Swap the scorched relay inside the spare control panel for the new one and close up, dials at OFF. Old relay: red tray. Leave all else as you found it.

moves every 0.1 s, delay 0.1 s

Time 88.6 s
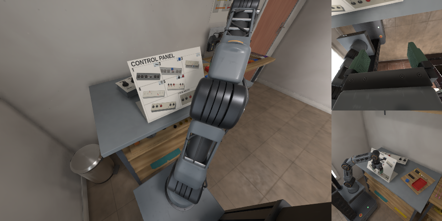C545 R561559367500600499584500554094e528542296

hold
R500499500
R500496500e500496500
R500491500e500491500
R500487500e500486499
R500484500e500483500
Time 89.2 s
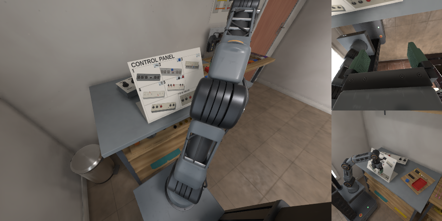C545 R561558367500600499584500554094e528541296

R500480500e500480500
R500476500e500479501
R500472500e501479503
R500475500e501479502
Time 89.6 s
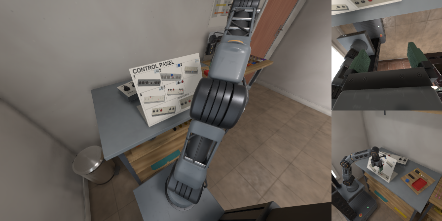C545 R561557367500600499584500554094e528542297

R500478500e500479500
R500480500e500479500
R500479500e500479500
R500479500e500479500
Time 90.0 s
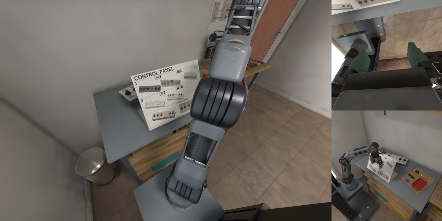C545 R561557367500600499584500554094e529541297

R500479500e500479500
R500480500e500479500
R500479501e500479500
R500479500e500478500
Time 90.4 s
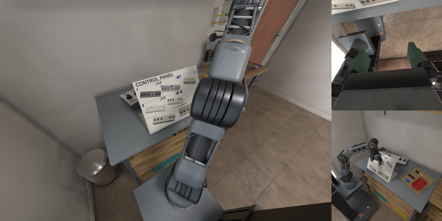C545 R561557367500600499584500554094e529542297

R500479500e500478499
R500478500e500478500
R500477500e500478501
R500478500e500478500
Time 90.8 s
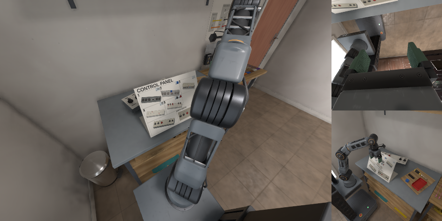C545 R561557367500600499584500554094e529542297

R500480500e500478499
R500479500e500478500
R500477500e500478500
R500477500e500478500
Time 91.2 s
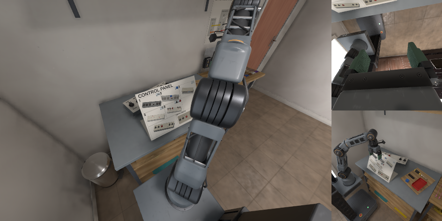C545 R561557367500600499584500554094e529541297

R500478500e500478500
R500479500e500478500
R500479500e500478500
R500479500e500478500
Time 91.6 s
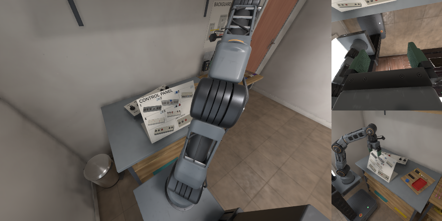C545 R561557367500600499584500554094e529541297

R499479500e500478500
R499478500e500478500
R500478500e500478500
R500478500e500478500
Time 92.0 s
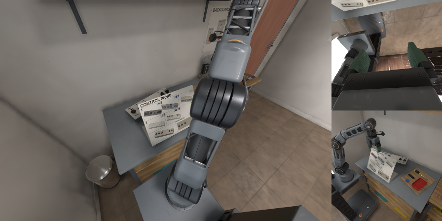C545 R561557367500600499584500554094e528541297

R500481500e500478499
R500484500e499478498
R500488500e499482498
R500492500e499490499
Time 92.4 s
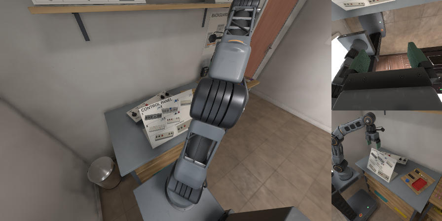C545 R561558367500600499584500554094e528541296

hold
hold
hold
B496500500
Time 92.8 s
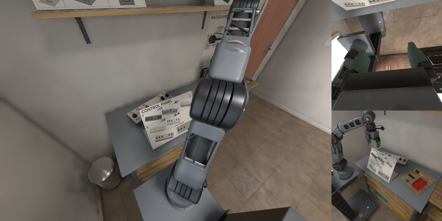C545 R561559367500600499584500554094e528542296

B485500500
B470500500
B456500500
B447500500
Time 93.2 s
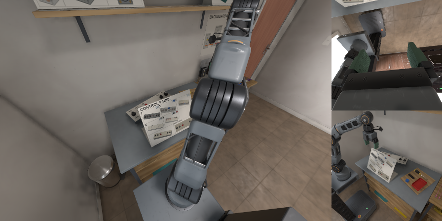C545 R561559367500600499584500554094e528542296

B440500500
B439500500
B441500500
B448500501
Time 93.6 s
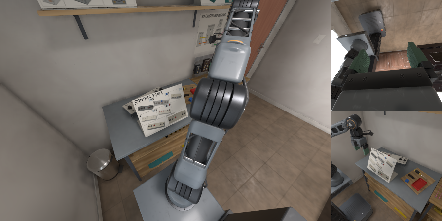C545 R561558367500600499584500554094e528542296

B457500501
B471500500
B486500499
B497500495
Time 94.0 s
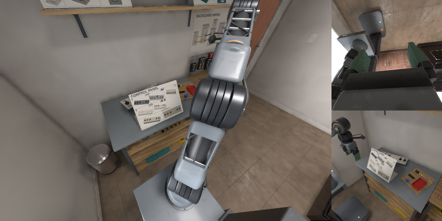C545 R561558367500600499584500554094e528542297

B501500487
B501500476
R502500499 B500500464
B500500454
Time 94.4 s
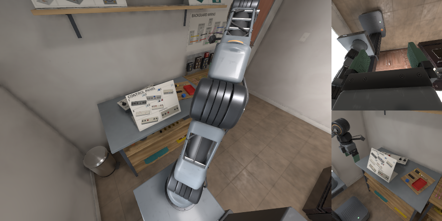C545 R561559367500600499584500554094e528542296

B500500445
B500500438
B500500431
B500500426
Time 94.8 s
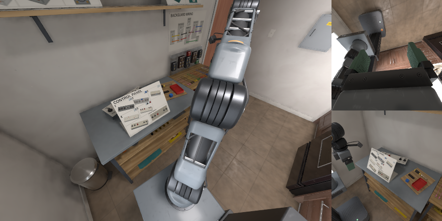C545 R561559367500600499584500554094e527542296

B500500421
R501499500 B500500418
B500500415
B500500416
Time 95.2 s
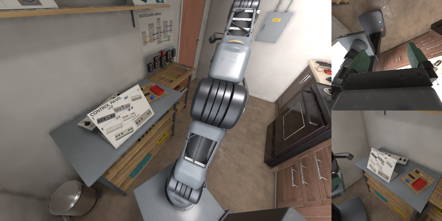C545 R561559367500600499584500554094e527542296

B500500417
B500500420
B500500423
B500500428
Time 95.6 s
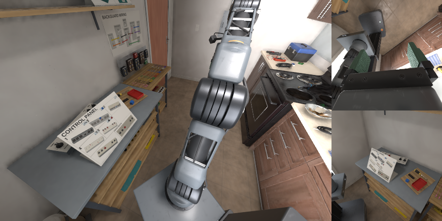C545 R561559367500600499584500554094e528542296

B500500435
R499500500 B500500443
B500500452
B500500461
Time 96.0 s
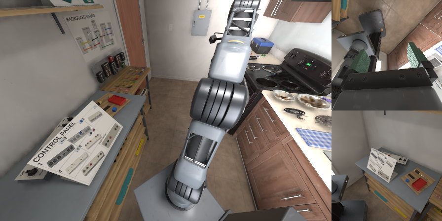C545 R561559367500600499584500554094e528542296

B500500471
B500500482
R499500500 B501500493
B507500499
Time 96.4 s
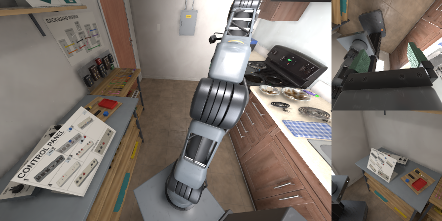C545 R561559367500600499584500554094e528542296

B519500501
B533500501
B546500500
B555500500
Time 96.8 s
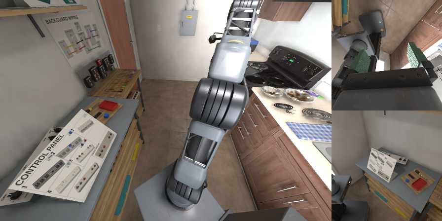C545 R561559367500600499584500554094e528542296

B561500500
B564500500
B565500500
B562500500
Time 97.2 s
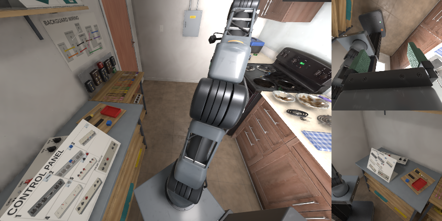C545 R561559367500600499584500554094e528542296

B554500500
B544500500
B532500500
B518500500
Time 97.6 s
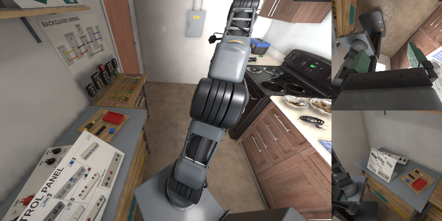C545 R561559367500600499584500554094e529542295

B506500503
B502500510
B504500521
R498500502 B508501533
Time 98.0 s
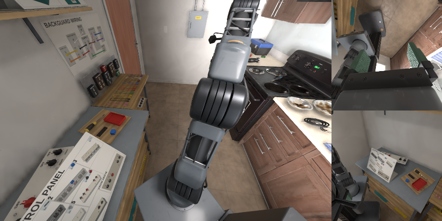C545 R561559367500600499584500554094e529542296

B510501544
R499500500 B513501553
B515501561
B517501569
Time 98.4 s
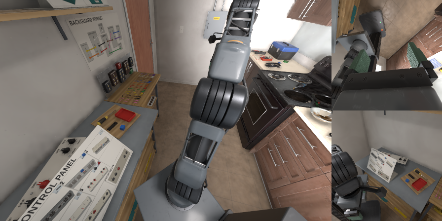C545 R561559367500600499584500554094e528542296

B518502574
B519502579
R499500500 B520502581
B521502581
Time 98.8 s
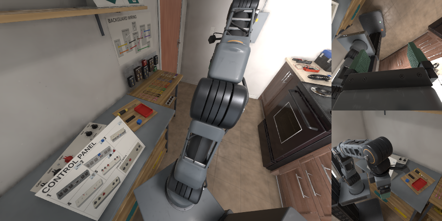C545 R561559367500600499584500554094e528542296

B521502581
B520502580
B519502576
B517502571
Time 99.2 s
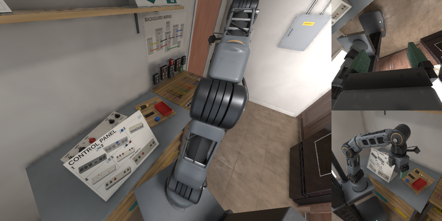C545 R561559367500600499584500554094e528542296

B516502564
B514501557
B512501548
B509501539
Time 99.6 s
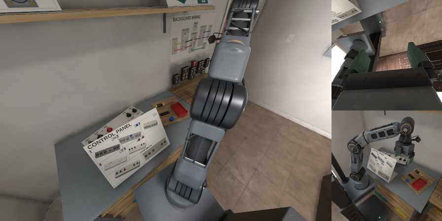C545 R561559367500600499584500554094e528542296

B507501529
R501500499 B504501518
hold
R502500499
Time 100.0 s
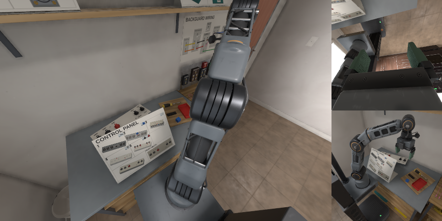C545 R561559367500600499584500554094e528542296

hold
hold
R482510498498493499460 B500500500
R465519495496485498460
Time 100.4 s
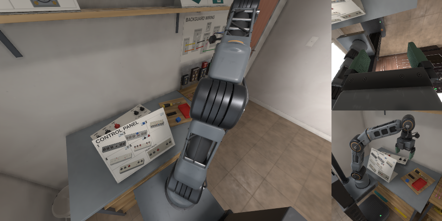C545 R556562366501600497580501560094e527541295

R455523493495481497460
R456523494495482497500
R457524494494482498460
R456524494494482499460
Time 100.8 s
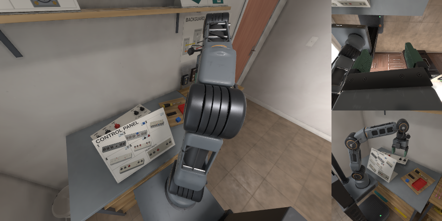C545 R540570364506599491564503577073e521539287

R456524494494482499467
R457523494493482500500
R456524494493482500500
R456524494493482500500
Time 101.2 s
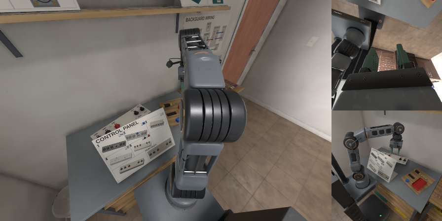C545 R522580361511598484542510590040e519539284

R456524494493482501500
R457523495493482501500
R457524495493482501500
R456524494492482501500
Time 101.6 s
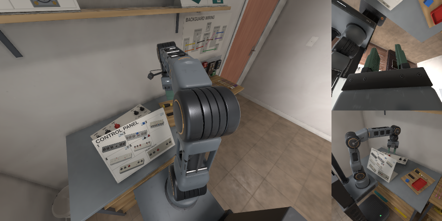C545 R504590358516596478517519597040e517539287

R456524494492483502500
R456523494492483502500
R456523494491483503500
R455523495491483503500
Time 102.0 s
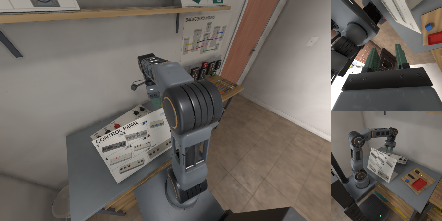C545 R484601355521593470489533594040e511541294

R455524495491483503500
R456524494491483503500
R456524494491483504500
R457523495491484504500
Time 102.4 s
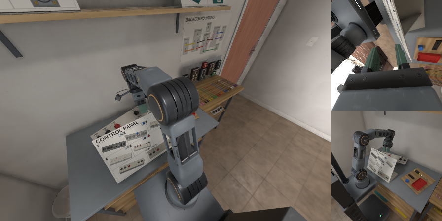C545 R465611352526590464466543583040e502545302

R456523495491484504500
R459522495491485504500
R473515497494491503500
hold
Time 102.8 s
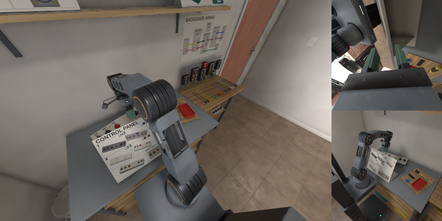C545 R452618350529587460451550571040e492551309

R500500500500500501500
hold
hold
hold
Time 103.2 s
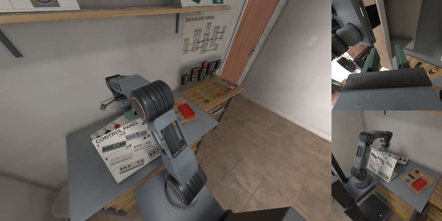C545 R452618350529587460450549571040e491551309

hold
hold
R503509496500500500484
R506518492
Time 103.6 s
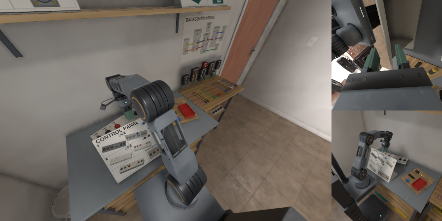C545 R453621349528587460451549571040e491551309

R507521490
R506519491
R505517492
R504514493
